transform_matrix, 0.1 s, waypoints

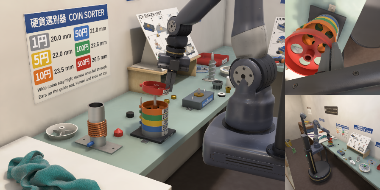R 359 -68 188, 13 8 -99, -88 -45 -15, 1. Base. Camera -88 1067 586, 41 -85 -33, -90 -44 -1
matrix: 0.456 -0.881 0.128 0.359 -0.890 -0.449 0.082 -0.068 -0.014 -0.151 -0.988 0.188; gripper: 0.001
base: 0.000 0.000 0.000

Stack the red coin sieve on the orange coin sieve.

matrix: 0.449 -0.885 0.123 0.359 -0.894 -0.442 0.079 -0.068 -0.016 -0.146 -0.989 0.183; gripper: 0.000
base: 0.000 0.001 0.000
